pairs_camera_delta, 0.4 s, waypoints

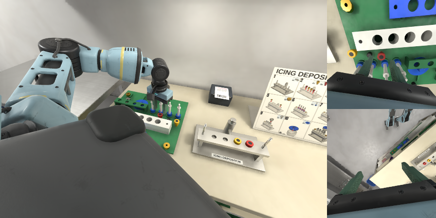R 424 161 -22, 0 73 68, -67 -51 55, 110. L -17 1 652, 0 74 68, -81 -40 43, 47. Base. Head 48 43. Camera 1408, 0 -74 -68

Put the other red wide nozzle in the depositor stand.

R: position x=+0 y=+0 z=+0 | L: position x=+0 y=+4 z=+2 grip=-5 | base forward=+0 left=+0 turn_left=+0.0 | head pan=-0.1 tilt=+0.0
